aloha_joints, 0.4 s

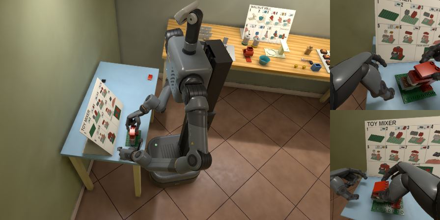R joints -13 16 -63 108 -39 -55 110, 358 81 121, 17 59 -79, 92 -39 -10, 14, tips 17 25 123, 25 66 125, 6 45 63, -14 43 56. L joints 3 66 -57 96 -38 9 137, 401 185 65, -16 -62 -76, -99 12 12, 45, tips 17 -4 122, 27 -88 123, 6 -44 75, -13 -40 67. Torso joints 758. Base. Camera 399 868 1328, -18 -59 -79, -98 20 7
[0.055, 1.159, -1.003, 1.675, -0.663, 0.164, 2.400, 0.47, 0.017, -0.004, 0.122, 0.027, -0.088, 0.123, 0.006, -0.044, 0.075, -0.013, -0.040, 0.067, -0.231, 0.282, -1.098, 1.892, -0.685, -0.966, 1.913, 0.15, 0.017, 0.025, 0.123, 0.025, 0.066, 0.125, 0.006, 0.045, 0.063, -0.014, 0.043, 0.056, 0.758, 0.000, 0.000, 0.000]

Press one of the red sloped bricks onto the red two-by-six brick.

[0.054, 1.156, -1.001, 1.673, -0.662, 0.166, 2.397, 0.47, 0.017, -0.004, 0.122, 0.027, -0.088, 0.123, 0.006, -0.044, 0.075, -0.013, -0.040, 0.066, -0.217, 0.265, -1.108, 1.859, -0.693, -0.964, 1.925, 0.00, 0.021, 0.040, 0.120, 0.024, 0.052, 0.120, 0.006, 0.045, 0.063, -0.013, 0.043, 0.056, 0.758, 0.000, 0.000, 0.000]
